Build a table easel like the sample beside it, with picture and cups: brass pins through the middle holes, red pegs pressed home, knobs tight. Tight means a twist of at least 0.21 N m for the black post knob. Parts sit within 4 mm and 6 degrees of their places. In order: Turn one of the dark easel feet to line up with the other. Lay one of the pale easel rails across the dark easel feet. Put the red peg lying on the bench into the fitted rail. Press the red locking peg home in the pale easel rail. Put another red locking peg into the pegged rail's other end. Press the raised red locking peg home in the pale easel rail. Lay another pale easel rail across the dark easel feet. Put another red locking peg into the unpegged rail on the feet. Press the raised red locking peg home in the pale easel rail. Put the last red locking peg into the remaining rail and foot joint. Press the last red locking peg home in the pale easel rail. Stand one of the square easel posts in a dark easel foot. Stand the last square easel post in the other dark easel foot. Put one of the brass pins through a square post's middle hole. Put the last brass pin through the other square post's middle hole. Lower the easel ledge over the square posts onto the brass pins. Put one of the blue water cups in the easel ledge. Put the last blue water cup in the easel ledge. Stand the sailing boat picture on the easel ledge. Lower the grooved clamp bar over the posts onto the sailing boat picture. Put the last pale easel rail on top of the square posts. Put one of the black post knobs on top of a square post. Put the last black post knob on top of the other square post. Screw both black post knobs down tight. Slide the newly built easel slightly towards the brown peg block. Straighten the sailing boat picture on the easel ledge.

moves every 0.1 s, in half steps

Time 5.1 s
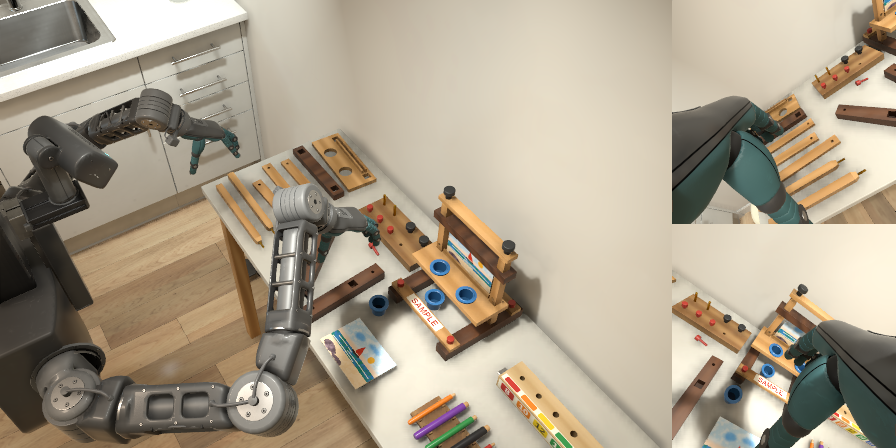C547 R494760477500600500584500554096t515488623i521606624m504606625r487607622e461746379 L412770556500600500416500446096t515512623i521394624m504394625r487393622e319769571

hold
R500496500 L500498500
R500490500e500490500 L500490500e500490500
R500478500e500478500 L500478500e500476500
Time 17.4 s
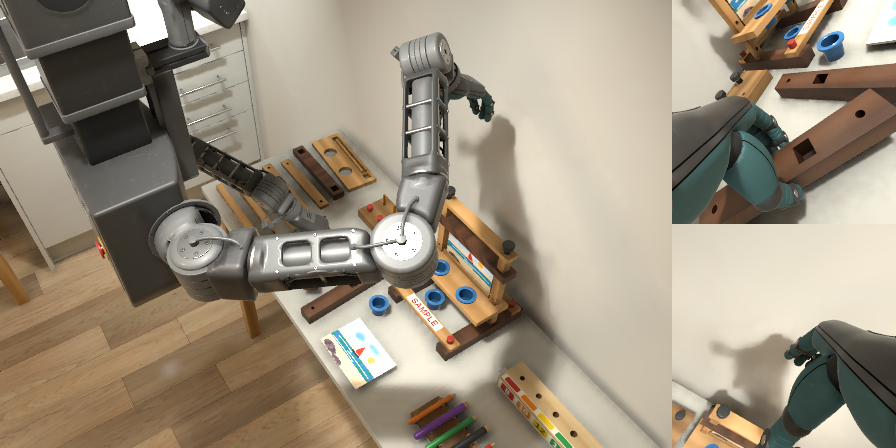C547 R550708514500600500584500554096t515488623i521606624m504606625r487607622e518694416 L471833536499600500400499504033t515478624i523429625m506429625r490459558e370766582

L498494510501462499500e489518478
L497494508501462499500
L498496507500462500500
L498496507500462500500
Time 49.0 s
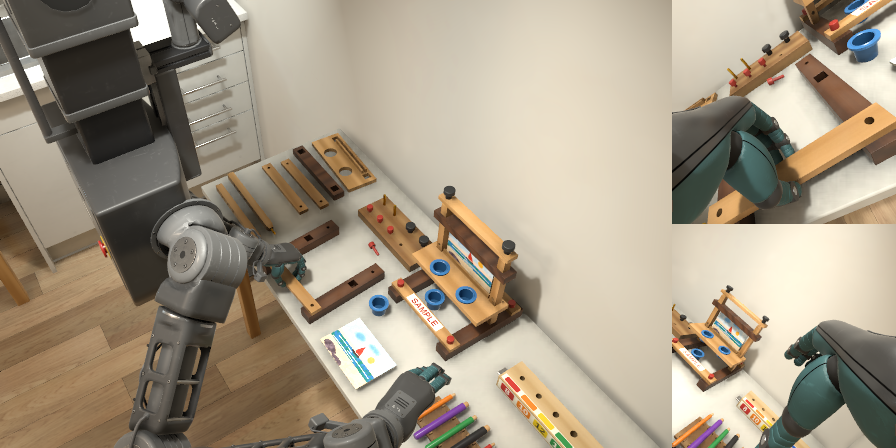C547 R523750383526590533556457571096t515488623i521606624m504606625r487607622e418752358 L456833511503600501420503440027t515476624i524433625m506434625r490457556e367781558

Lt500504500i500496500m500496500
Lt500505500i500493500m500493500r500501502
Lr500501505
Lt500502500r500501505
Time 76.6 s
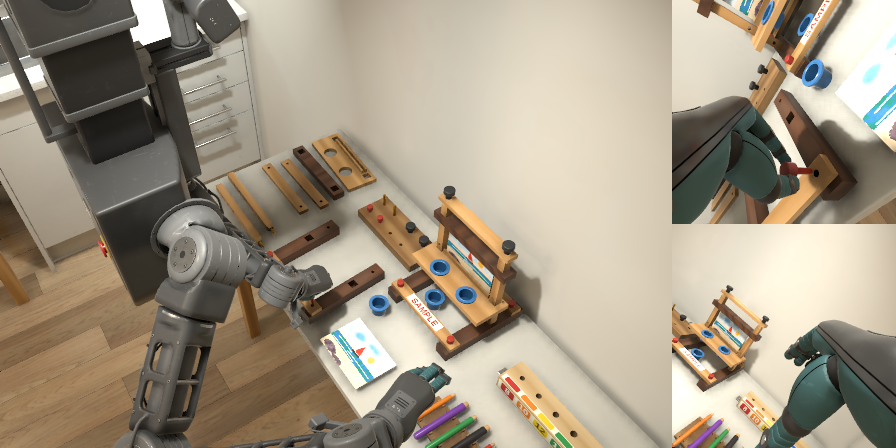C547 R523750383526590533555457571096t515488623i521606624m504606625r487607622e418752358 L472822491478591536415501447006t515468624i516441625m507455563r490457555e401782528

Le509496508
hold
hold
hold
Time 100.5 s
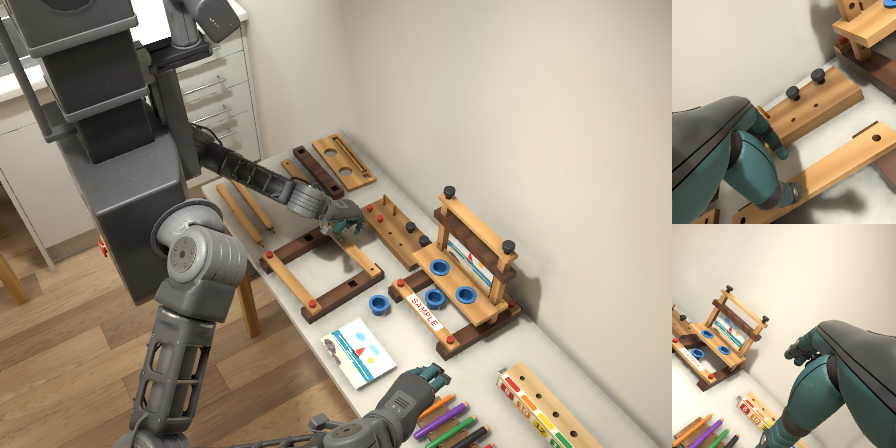C547 R523750383526590533556457571096t515488623i521606624m504606625r487607622e418752358 L495823540504600505418506443017t515476624i515431625m506456574r490460566e395770571

L521492535510510506500
L535488560516516509500
L543488574520522514500
L541490580523524516500
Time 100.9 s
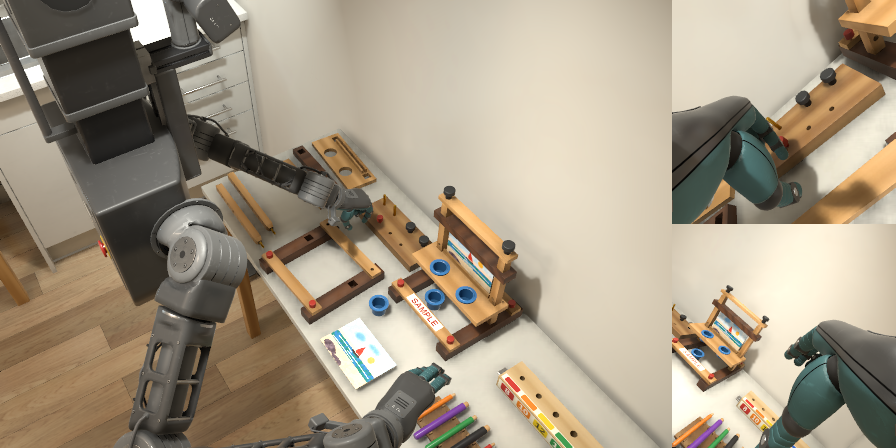C547 R523750383526590533556457571096t515488623i521606624m504606625r487607622e418752358 L501821551498599515412505453017t515476624i515431625m506456574r490460567e400766575

L537496575524526514500e531464525
L531502574524526514500
L526508571524524514500
L518518559522522513500
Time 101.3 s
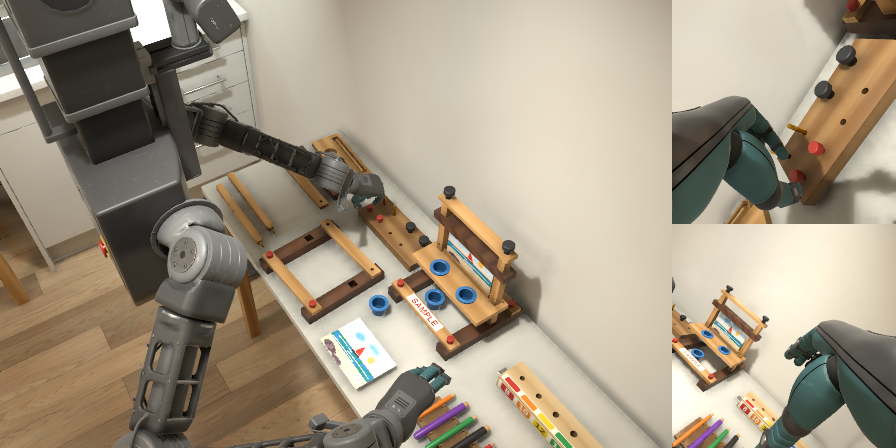C547 R523750383526590533556457571096t515488623i521606624m504606625r487607622e418752358 L508821568492594533405502470017t515476624i515431625m506456574r490460567e405759579

L512528542517518510500
L506528522509510505500
L502520508
L500510500
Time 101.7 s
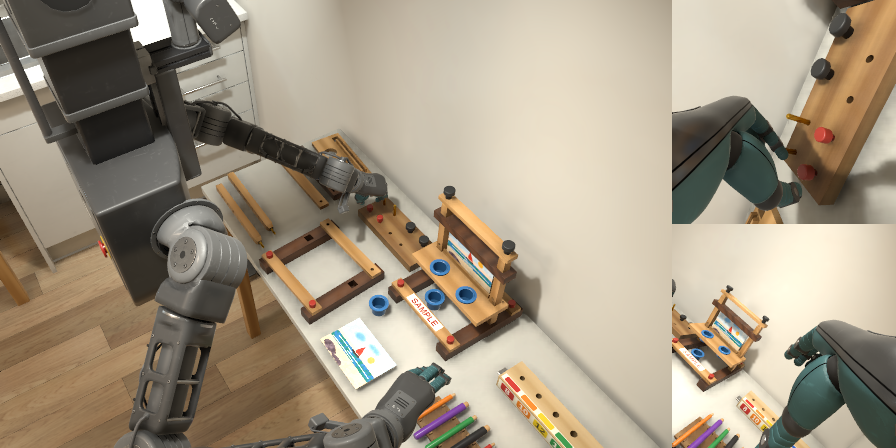C547 R523750383526590533556457571096t515488623i521606624m504606625r487607622e418752358 L509826574490591541402500478017t515476624i515431625m506456574r490460567e407758579

hold
hold
hold
L500506500
L500514500
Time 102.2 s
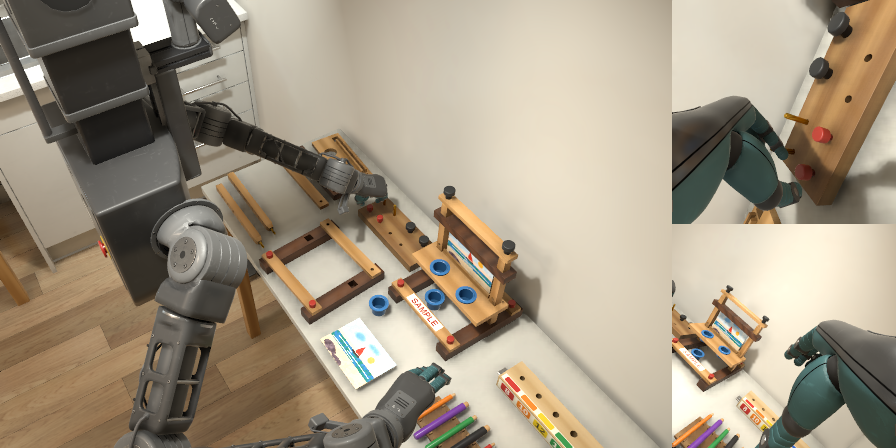C547 R523750383526590533556457571096t515488623i521606624m504606625r487607622e418752358 L509827574491591541402500478017t515476624i515431625m506456574r490460567e407759579

L500522500
L499528502
L499524502
L500516500
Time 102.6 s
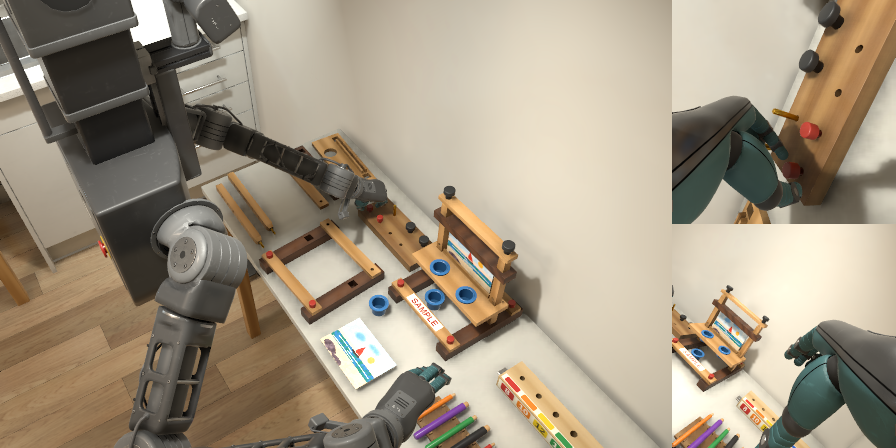C547 R523750383526590533556457571096t515488623i521606624m504606625r487607622e418752358 L509832574490591541402500478017t515476624i515431625m506456574r490460567e407760577

L500508500
hold
L500500500
hold
hold
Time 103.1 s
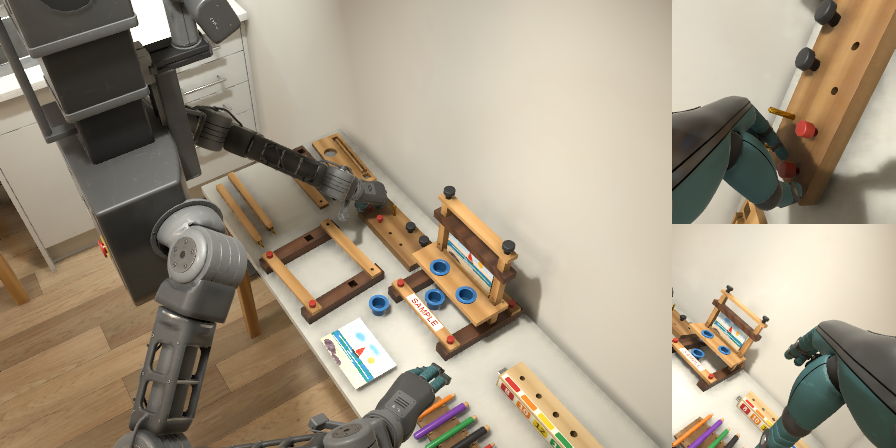C547 R523750383526590533556457571096t515488623i521606624m504606625r487607622e418752358 L509833574491591541402500478017t515476624i515431625m506456574r490460567e408760576

hold
Lt500496500i500505500
hold
Lt500496500i500505500
Lt500496500i500505500
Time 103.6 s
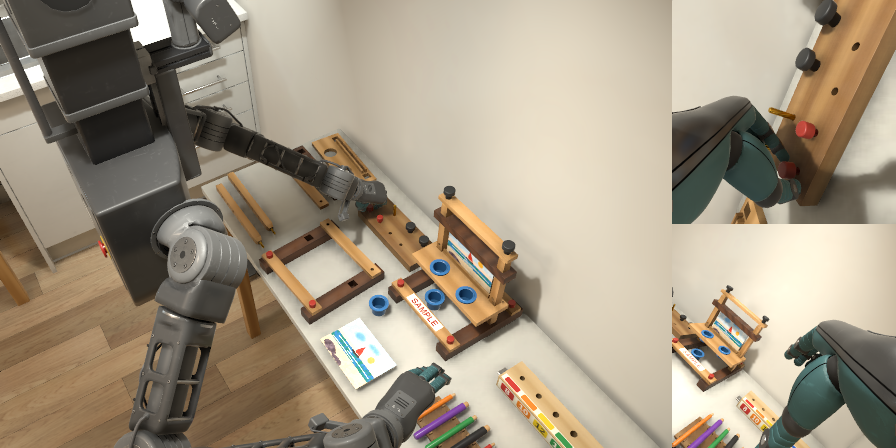C547 R523750383526590533556457571096t515488623i521606624m504606625r487607622e418752358 L509833574491591541402500478011t515472624i515435625m506456574r490460567e408760576

Li500505500
Lt499497500i500505500
Lt500496500i501505500
Lt500498499i500503499r500500499
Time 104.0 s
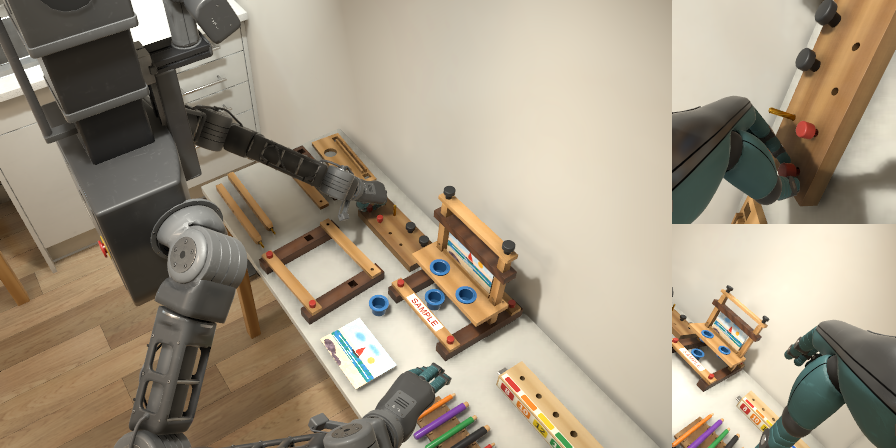C547 R523750383526590533556457571096t515488623i521606624m504606625r487607622e418752358 L509833574491591541402500478007t515469625i515439626m506456574r490460567e408760576

Lt501494498i501507497m500500498r500500498
Lt501489497i502511496m500500497r500500497
L500494500t501489497m500500497r500500497
L500484500t501489497i502511497m500500497r500500497
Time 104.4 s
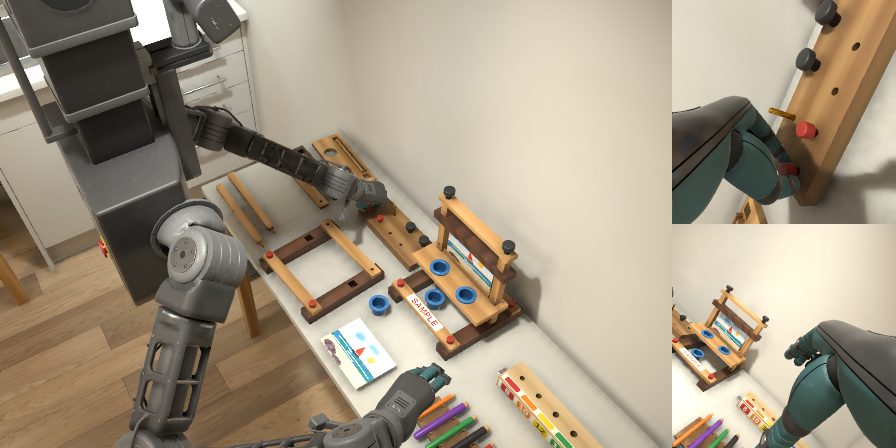C547 R523750383526590533556457571096t515488623i521606624m504606625r487607622e418752358 L509833574491591541402500478005t515468624i516440625m507456572r490460563e407760576

L497464498m500500497r500500497
L493444496500498500500m500500497r500500497e494480522
L471442486500490500500i501511496m500500497r500500497e484486523
L438460468500478500500e471504513
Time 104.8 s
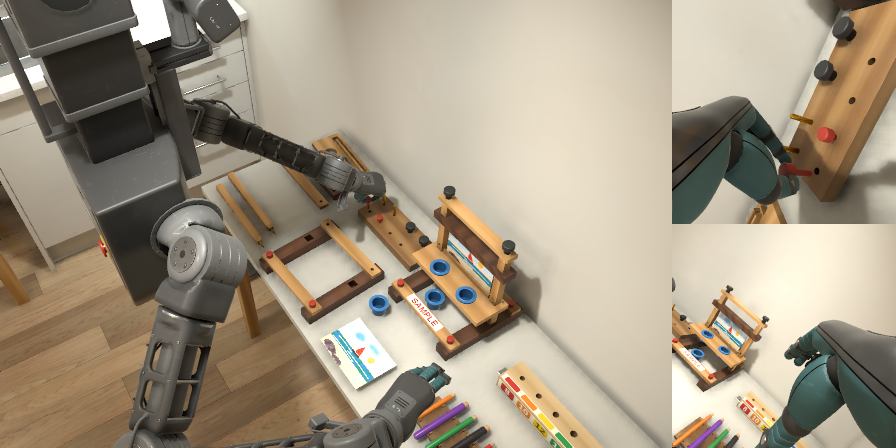C547 R523750383527590533555457571096t515488623i521606624m504606625r487607622e418751358 L507823573490591541403500476005t515468624i516441626m507456568r490460560e406758580

L411478455501470503500m500500497r500499497e462518506
L403484448501466503500e464522498
L410492452500466500500m500500497e467524492
L420504458500470500500m500500497r500499499
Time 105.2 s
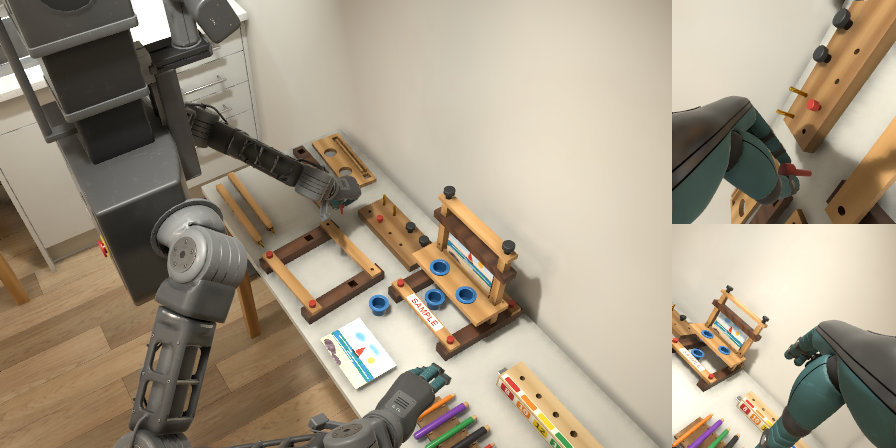C547 R523750383526590533556457571096t515488623i521606624m504606625r487607622e418752358 L488819563481591537411500455005t515469624i516441625m507456565r490459557e398762581

L443514471501480503500
L473518487501490503500
L493516496
L500510500t502489497m500499500r500499499
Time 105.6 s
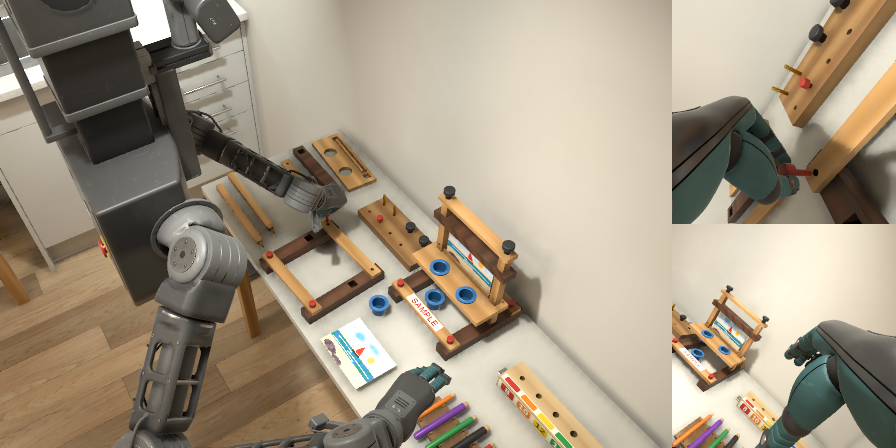C547 R523750383526590533556457571096t515488623i521606624m504606625r487607622e418752358 L480822559477590536416499446005t515469624i516441625m507456563r490458556e395765578

hold
hold
hold
L502502501
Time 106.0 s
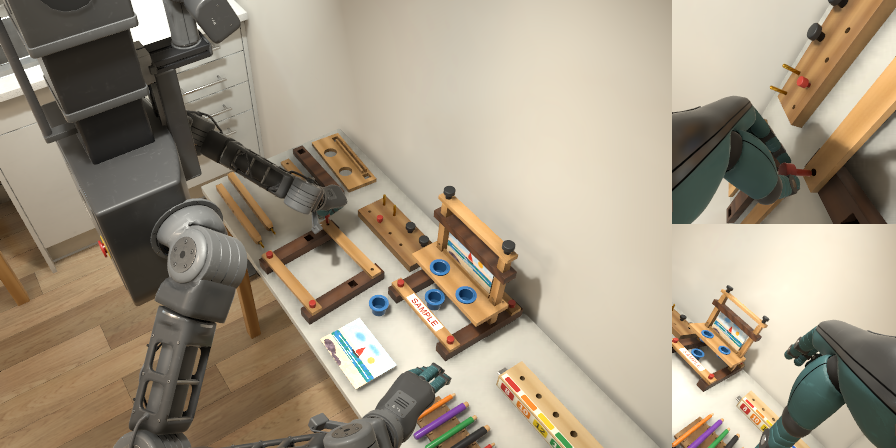C547 R523750383526590533556457571096t515488623i521606624m504606625r487607622e418752358 L480822559476590536416499446006t516469624i516441625m507455563r490457555e395765578

L502502501499500502500
L503504502498500503500
L503504502498500503500
L503506499498500503500
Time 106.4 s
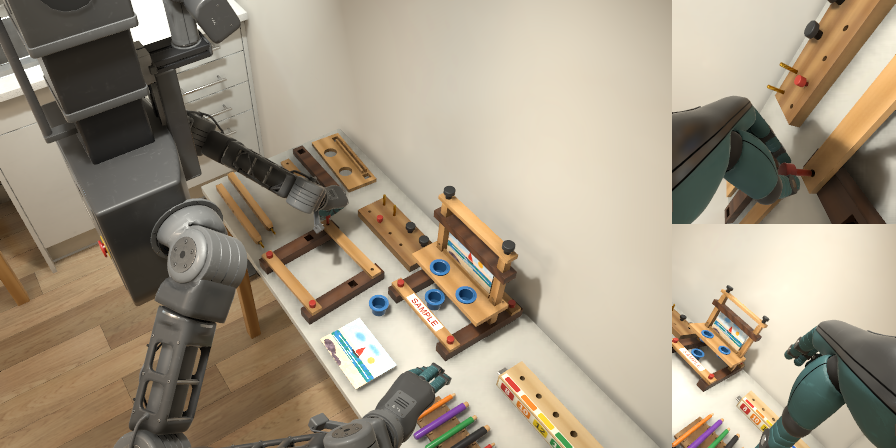C547 R523750383526590533556457571096t515488623i521606624m504606625r487607622e418752358 L480823559475590535416497446006t516469624i516441625m507455563r490457555e396765578

L500508500
L500510500
L500510500
L500510500
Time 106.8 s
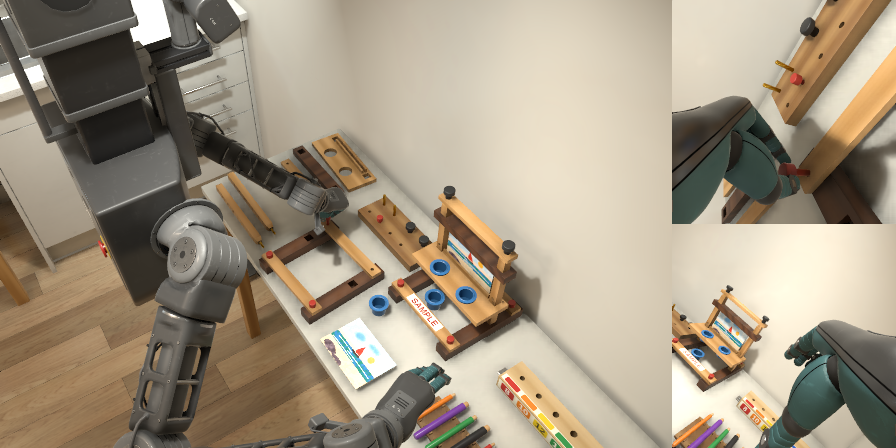C547 R523750383526590533556457571096t515488623i521606624m504606625r487607622e418752358 L481825559474590534416496446006t516469624i516441625m507455563r490457555e396766577

L500510500
L500512500
L500512500
L498512499
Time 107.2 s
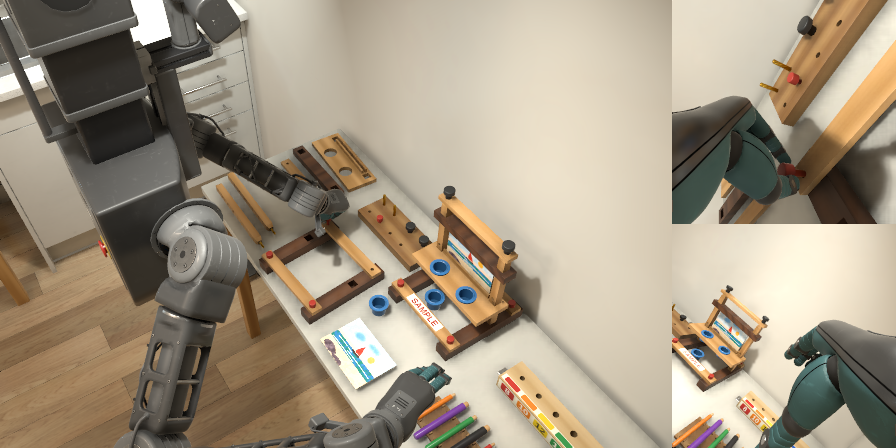C547 R523750383526590533555457571096t515488623i521606624m504606625r487607622e418752358 L481827559474590534416496446006t515469624i516441625m507455563r490457555e396766577

L498498499
hold
hold
hold
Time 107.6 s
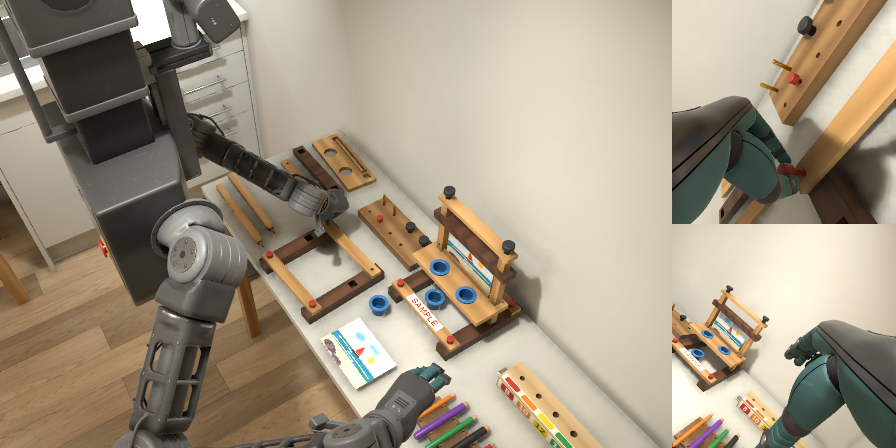C547 R523750383526590533556457571096t515488623i521606624m504606625r487607622e418752358 L481827559474590534416496446006t516469624i516441625m507455563r490457555e396766577

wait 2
Lt500494499i501505499
Lt499500500i500501500
Lt500502500i500498500
Lt500504500i499496500
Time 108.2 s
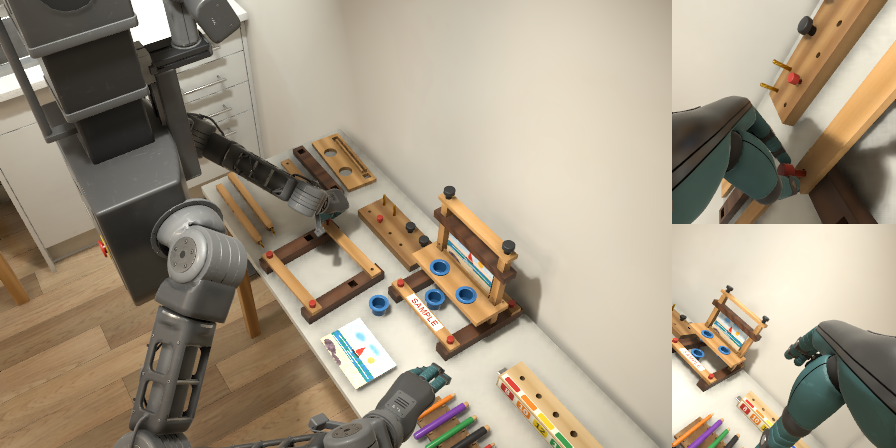C547 R523750383526590533556457571096t515488623i521606624m504606625r487607622e418752358 L481827559474590534416496446008t515470624i516440626m507455563r490457555e396766577

Lt500510500i499488500m500500502r500501503
Lm500502506r500502506
Lt500505500m500501504r500502508
Lm499501507
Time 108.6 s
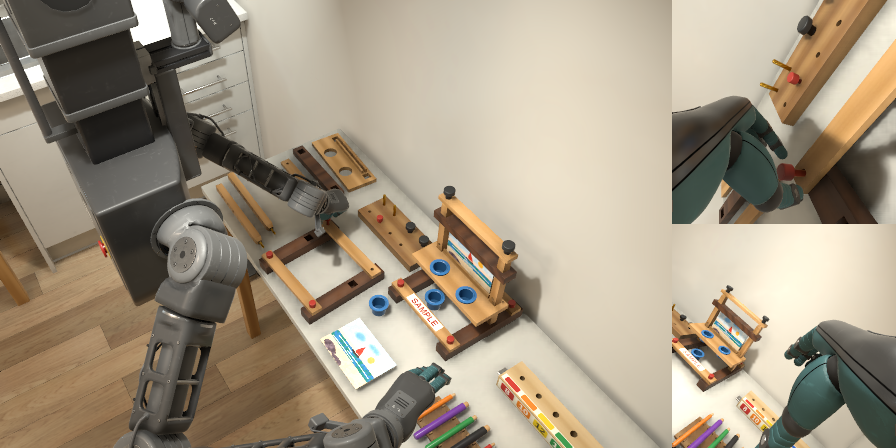C547 R523750383526590533556457571096t515488623i521606624m504606625r487607622e418752358 L481827559474590534416496446022t515479624i515428626m507456567r490459561e396766577

Lm499500506r500501504
hold
L500496500r500500502
L500492500m500500501
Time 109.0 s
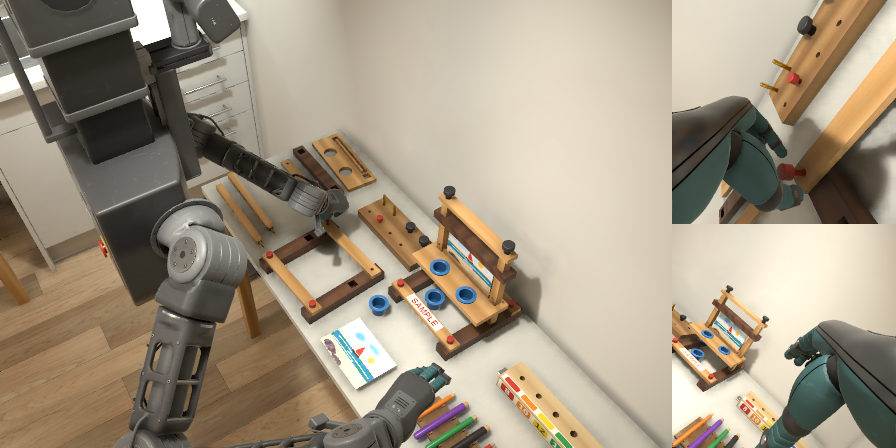C547 R523750383526590533556457571096t515488623i521606624m504606625r487607622e418752358 L481826559474590534416496446022t515479624i515427626m506457573r490460565e396766577

L500488500m500500501
L500488500
L497488501498500499500
L496490500495500497500
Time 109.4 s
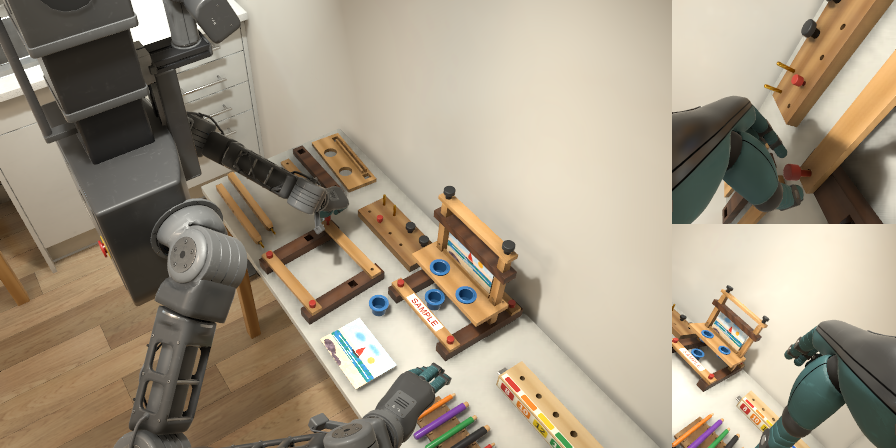C547 R523750383526590533556457571096t515488623i521606624m504606625r487607622e418752358 L480824559474590534416496446022t515479624i515427626m506457574r490460566e395765578

L494490499492500493500
L494490499491500492500
L494490499491500492500
L494490499490500494500
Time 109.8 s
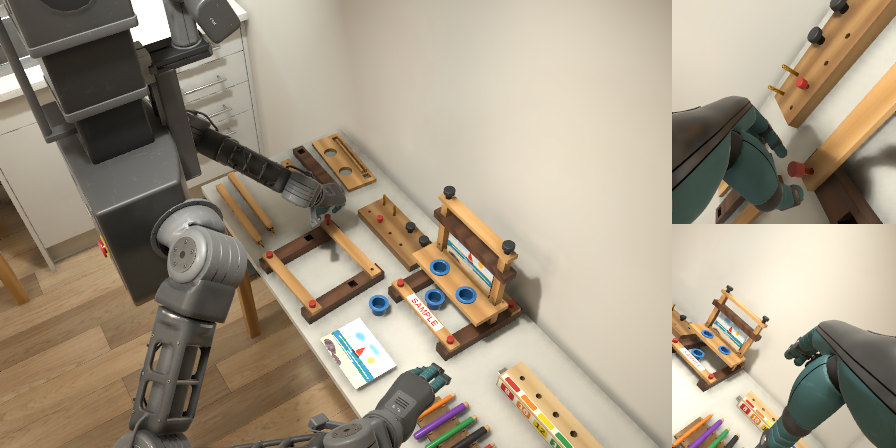C547 R523750383526590533556457571096t515488623i521606624m504606625r487607622e418752358 L479822559479594528416497447022t515479624i515427626m506457574r490460566e391765580

L489492498488500493500
L488494497485500489500
L487498499484498488500
L488498497484498488500
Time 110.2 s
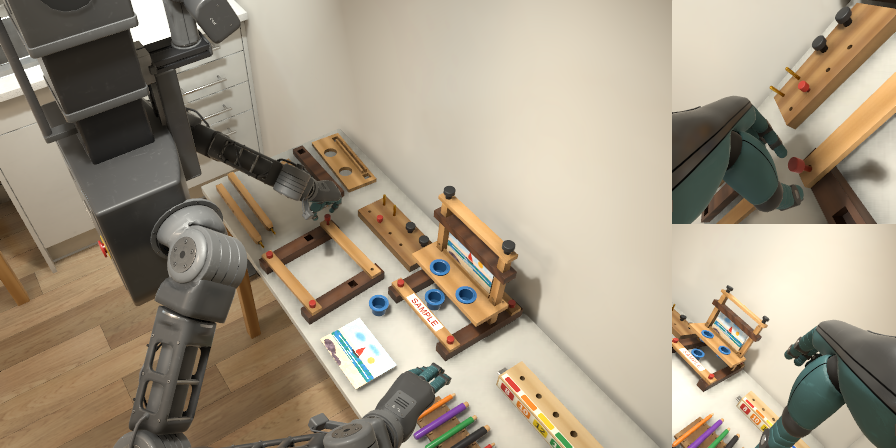C547 R523750383526590533556457571096t515488623i521606624m504606625r487607622e418752358 L477821558485597518416498446022t515479624i515427626m506457574r490460566e385764582

L488498497484500488500
L488498497485500486500
L487500499484500488500
L489500498485500489500e469488514
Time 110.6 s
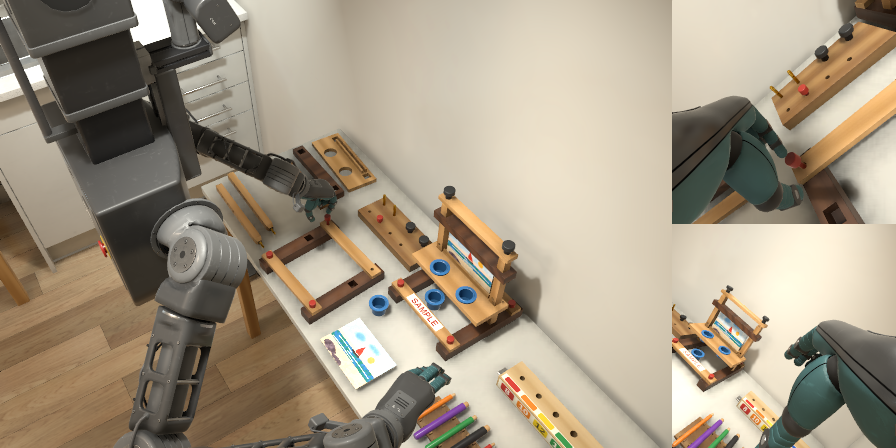C547 R523750383526590533556457571096t515488623i521606624m504606625r487607622e418752358 L475820557494600507416499446022t515479624i515427626m506457574r490460566e377763585

L491504499489500491500e478490510
L494508499492500493500
L497512498495500497500
L497512501497500498500
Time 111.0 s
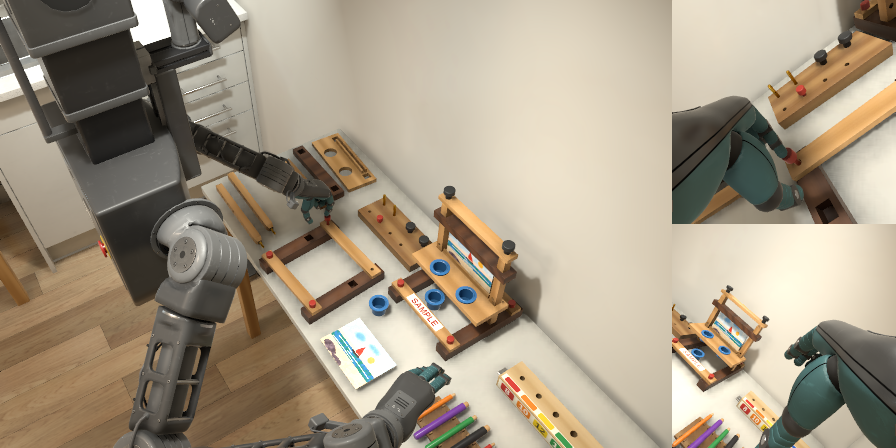C547 R523750383526590533556457571096t515488623i521606624m504606625r487607622e418752358 L474822556499600501415500447022t515479624i515427626m506457574r490460566e373762586

L497514501
L496516500
L494518499i500501500
L497518498
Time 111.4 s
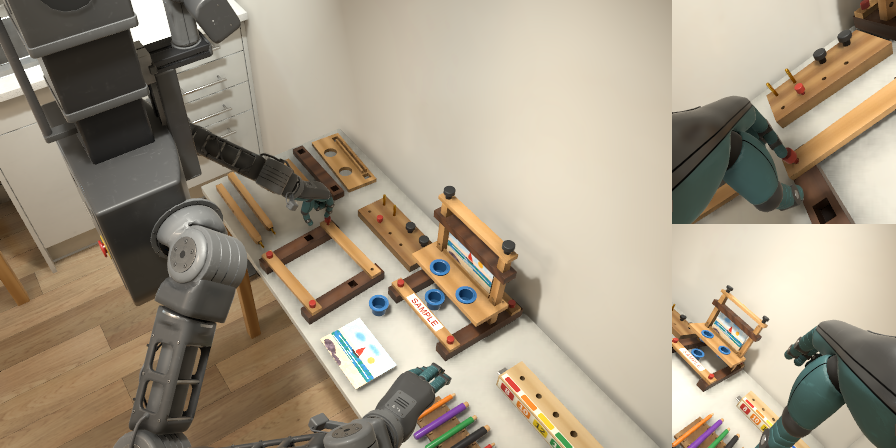C547 R523750383526590533556457571096t515488623i521606624m504606625r487607622e418752358 L474824556500600500415500447022t515479624i515427625m506457574r490460566e372762586

L496518500
L494520499
L490524497
L490528497
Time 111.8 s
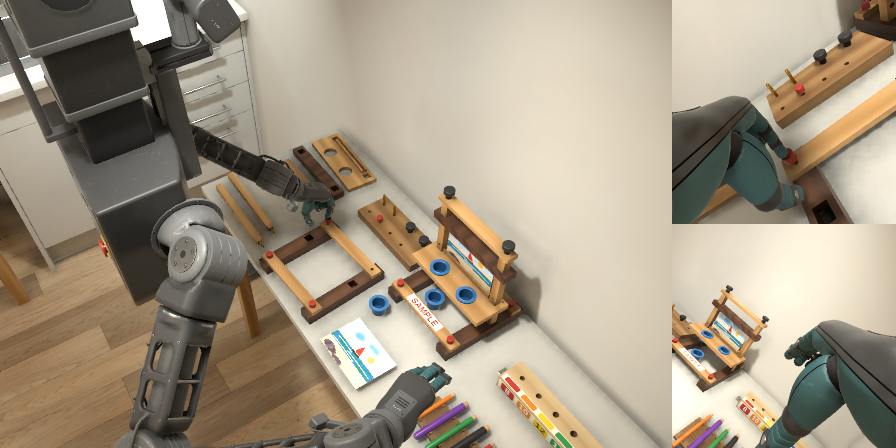C547 R523750383527590533555457571096t515488623i521606624m504606625r487607622e418752358 L474825556502600500415502447022t515479624i515428625m506457574r490460566e372763585

L488532497
L488532497
L489528498i500498501
L489524498
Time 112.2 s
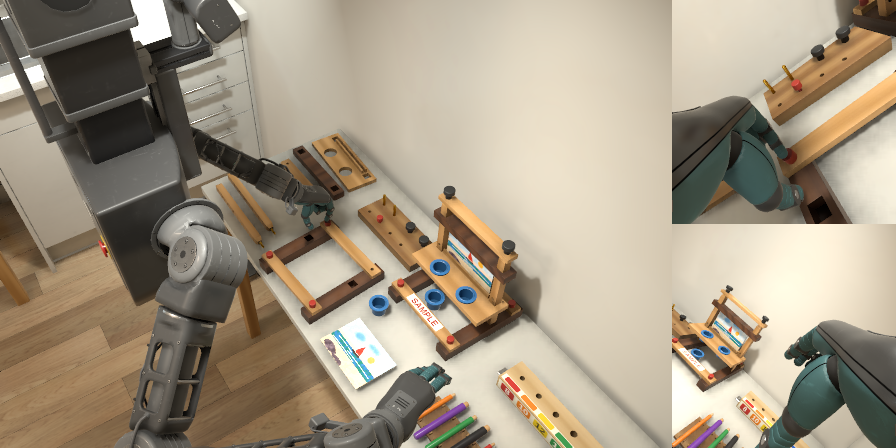C547 R523750383527590533556457571096t515488623i521606624m504606625r487607622e418752358 L474827556502600500415502447021t515479624i515429625m506457574r490460566e372763585

L489522498
L492518498
L492512498
L494508499i500498501
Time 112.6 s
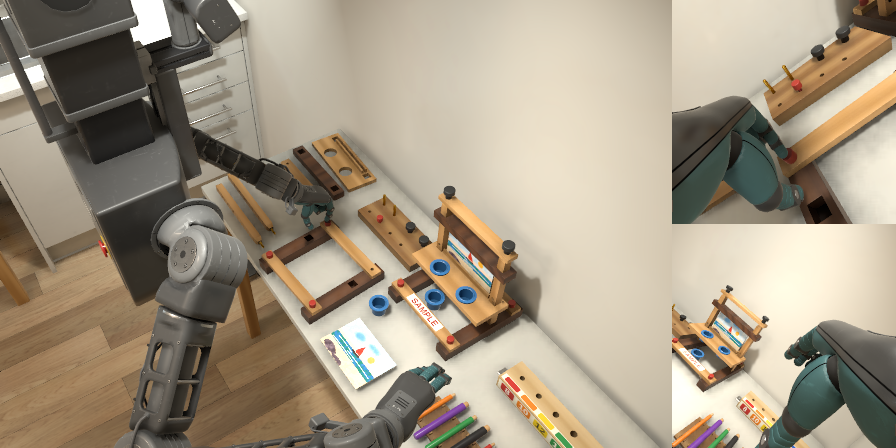C547 R523750383526590533556457571096t515488623i521606624m504606625r487607622e418752358 L474827556502600500415502447022t515479624i515428626m506457574r490460566e372763585

L496504500i500498500
L497500501
L499496502i499499500
L500490500
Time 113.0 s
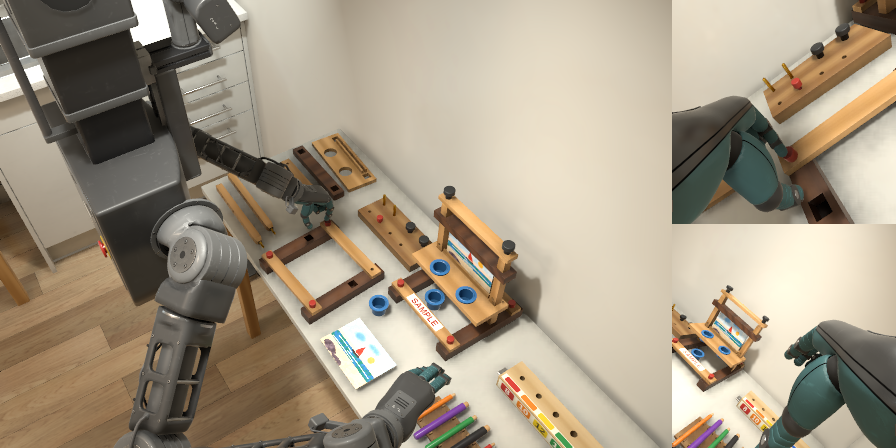C547 R523750383526590533556457571096t515488623i521606624m504606625r487607622e418752358 L473826556500600500415500447023t515479624i515426626m506457574r490460566e372763585

L502486501i500501500
L502488501
L502488501
L500488500
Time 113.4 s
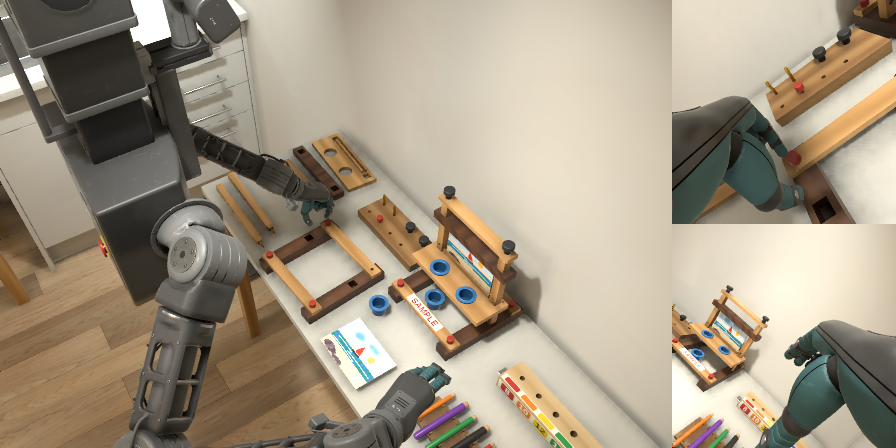C547 R523750383526590533555457571096t515488623i521606624m504606625r487607622e418752358 L474824556500600500415500447022t515479624i515427626m506457574r490460566e372763585

L500488500
L500490500
L502492501
hold
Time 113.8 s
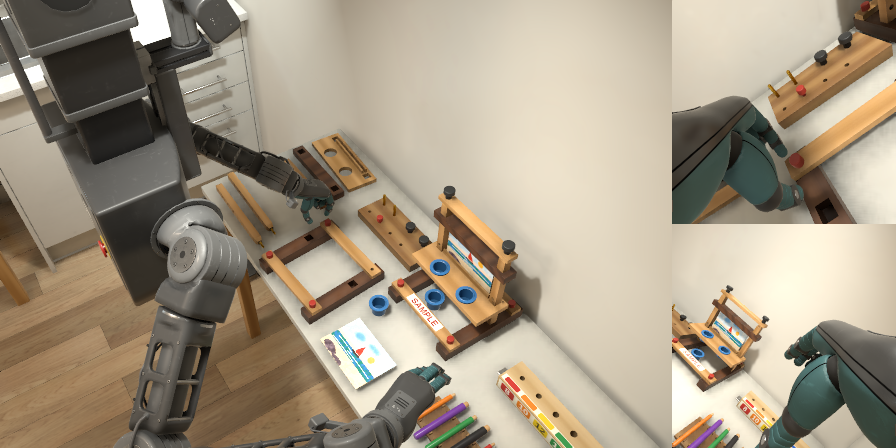C547 R523750383526590533556457571096t515488623i521606624m504606625r487607622e418752358 L474822556500600500415500447022t515479624i515427626m506457574r490460566e372762586

L500500500
hold
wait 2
L506486501502502501500e510494506
L520476502505504503500e524492507
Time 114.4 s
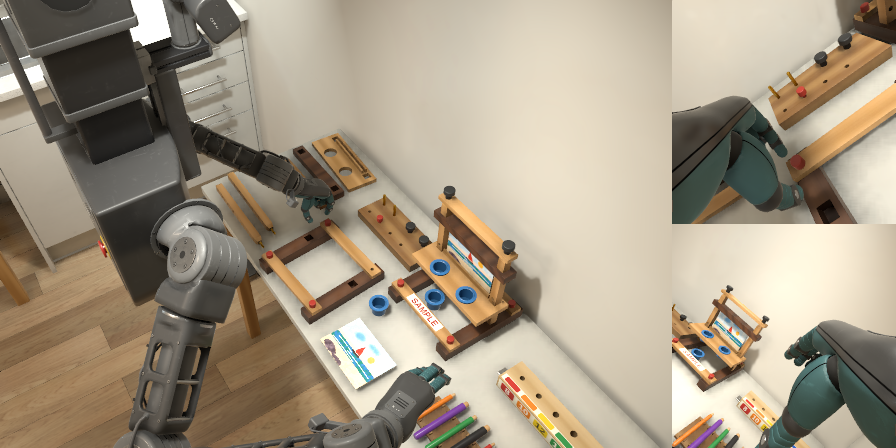C547 R523750383526590533556457571096t515488623i521606624m504606625r487607622e418752358 L474820556499600501415500447022t515479624i515427626m506457574r490460566e373762586

L555482509513512505500e556498496
L586500511523520509500e586506483
L604508512528524512500e602504476
L606508513531524511500e605498471
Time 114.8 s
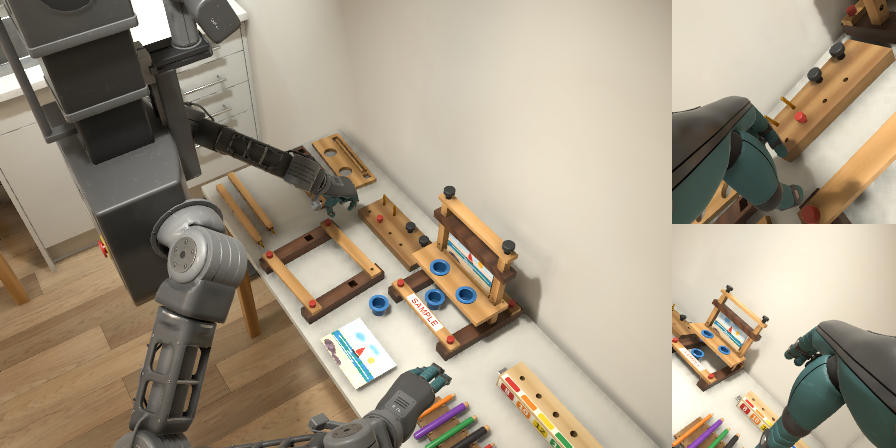C547 R523750383527590533556457571096t515488623i521606624m504606625r487607622e418752358 L492820560493598518408501460022t515479624i515427626m506457574r490460566e389762584

L605508515529524510500e603490467
L601510513528524512500e597486462
L591518511524520510500e584486459
L574526508521518508500
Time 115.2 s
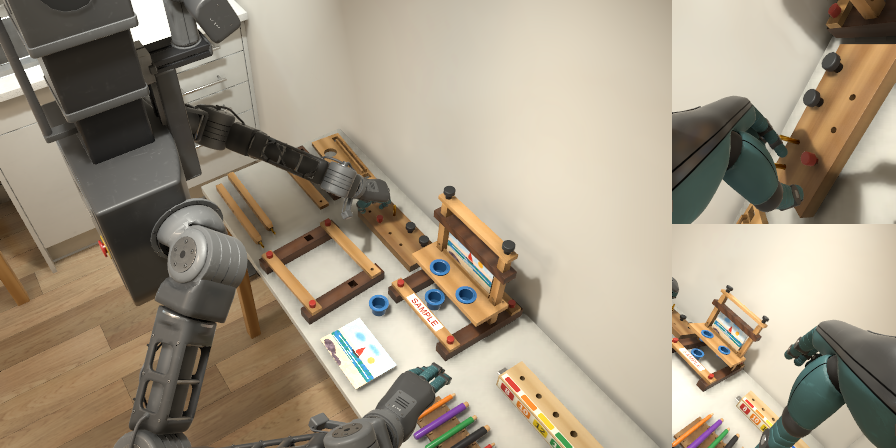C547 R523750383527590533556457571096t515488623i521606624m504606625r487607622e418752358 L512823563490592538403500475022t515479624i515427626m506457574r490460566e410759576

L543528506
L514524504504504500500
L499516502
hold
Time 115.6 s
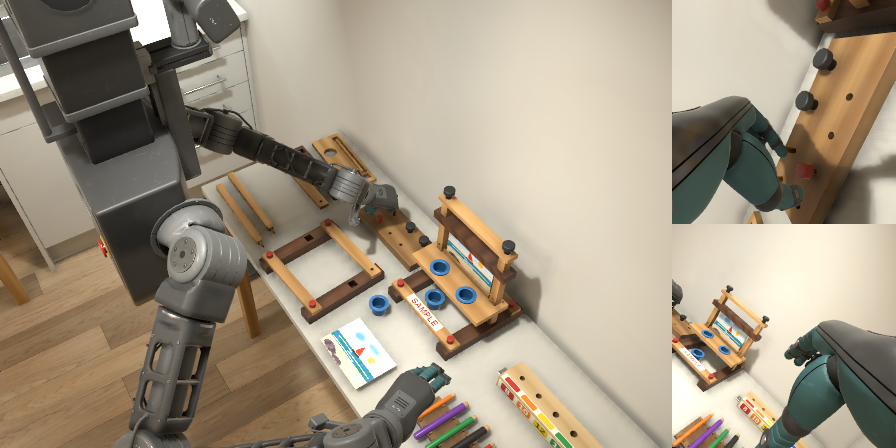C547 R523750383526590533556457571096t515488623i521606624m504606625r487607622e418752358 L516827564490590541402499478022t515479624i515427626m506457574r490460566e415759572

hold
hold
L498506499i500501500
L498512499t500495499i500505499r500500499
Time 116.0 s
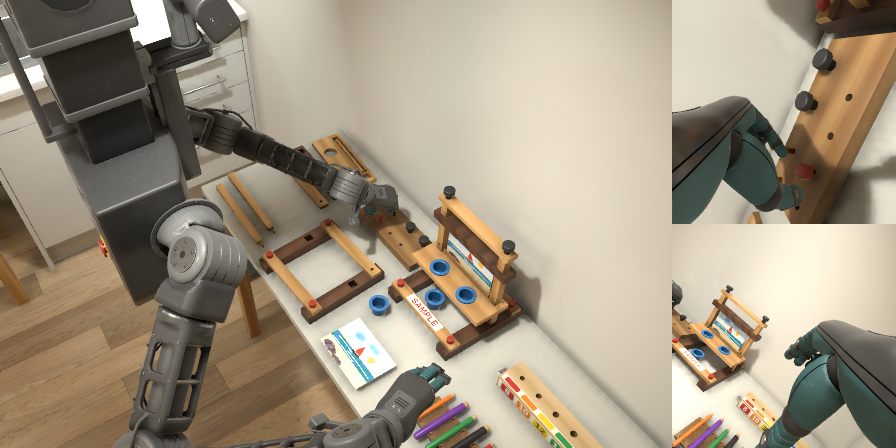C547 R523750383526590533556457571096t515488623i521606624m504606625r487607622e418752358 L516827564491591541402500478022t515479624i515427625m506457574r490460566e415759571

L499522497t500497500i500504500r500501500
L500528500t500496499i500504499r500500499
L500524500t499500500i499501500r500500501
L500516500t500497500i500503500r500499500
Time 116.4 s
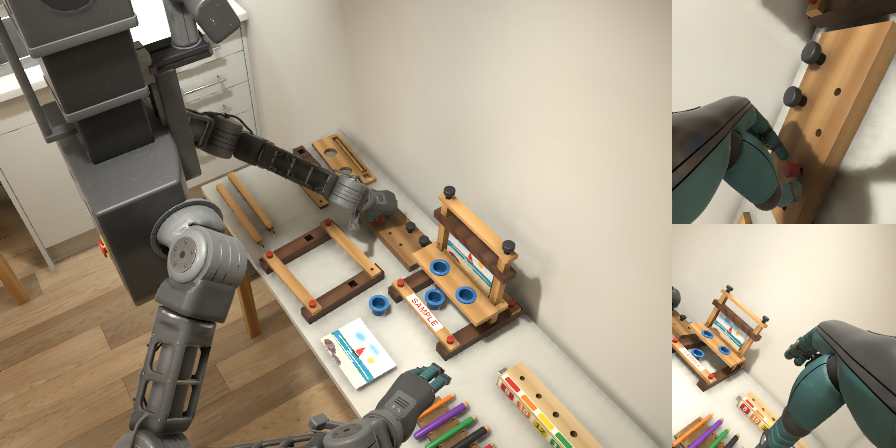C547 R523750383526590533556457571096t515488623i521606624m504606625r487607622e418752358 L516832564490591541402500478016t515475624i515431625m506457574r490460566e415761570

Lt500502501i500498501r500500501
Lt500497500i500503500r500500499
Lt500501500i500499500r500501500
hold
Lt500496500i500505500r500500501
Lt500496500i500505500
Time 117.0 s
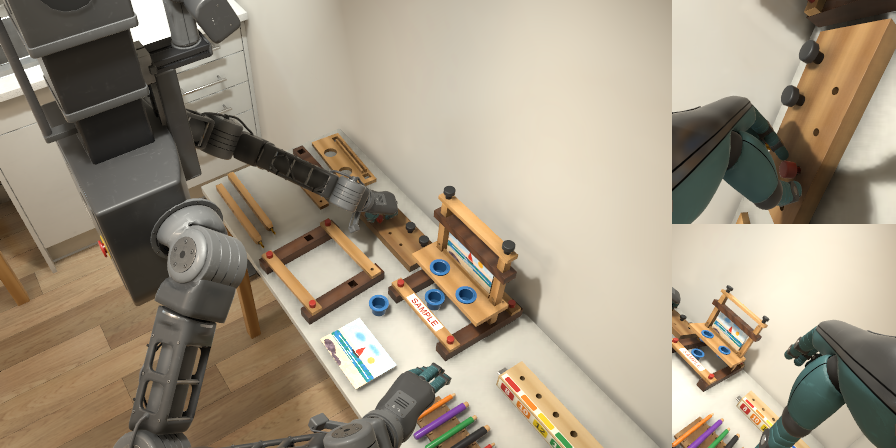C547 R523750383526590533556457571096t515488623i521606624m504606625r487607622e418752358 L516833564491591541402500478015t515474624i516432625m506457574r490460566e415761569

Lt500496500i500505500
Lt500496500i500505500
Li500505500
Lt500497500i500505500
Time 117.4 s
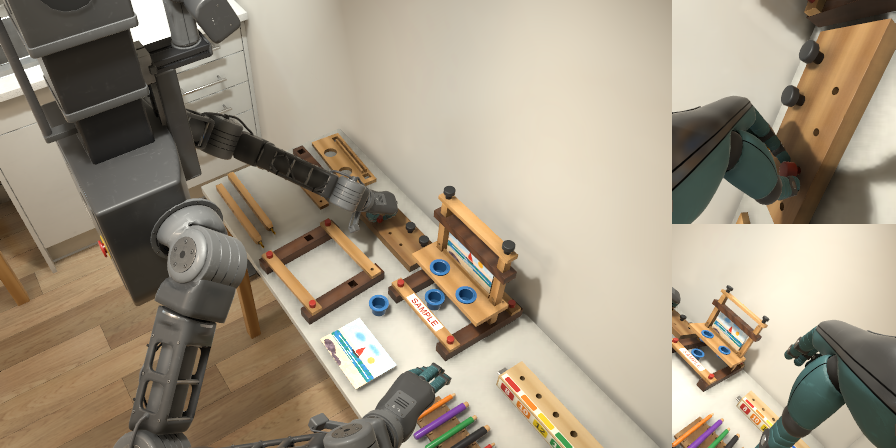C547 R523750383526590533556457571096t515488623i521606624m504606625r487607622e418752358 L516833564491591541402500478007t515469624i516438626m506457574r490460566e415761569

Lt500499499i500503499
Lt500494498i501506497m500500499r500500498
Lt501490497i502510496m500500497r500500497
Lt501488497i502511497r500500497
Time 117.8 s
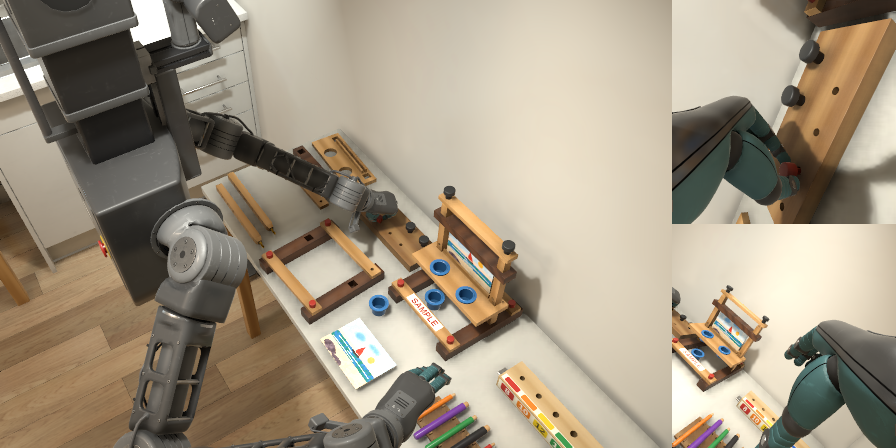C547 R523750383526590533556457571096t515488623i521606624m504606625r487607622e418752358 L516833564491591541402500478005t515469624i516440625m506456573r490460565e415761569

L500498500i501510497m500500497r500500497
L500488500m500500497r500500497
L498474499m500500497r500500497
L499454495500498500500t501490497m500500497r500500497
